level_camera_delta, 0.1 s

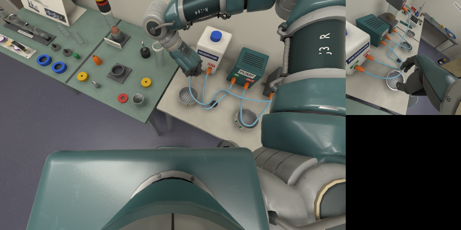R 65 449 349, 5 99 11, 89 1 -46, 38, tips 15 20 124, 24 74 125, 6 74 125, -10 40 66, -21 40 59. Base. Camera 643, 0 95 31, 100 0 0

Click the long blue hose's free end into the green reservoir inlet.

R496493491499500500499t500499500i499500500m500500500r500500499l500500500
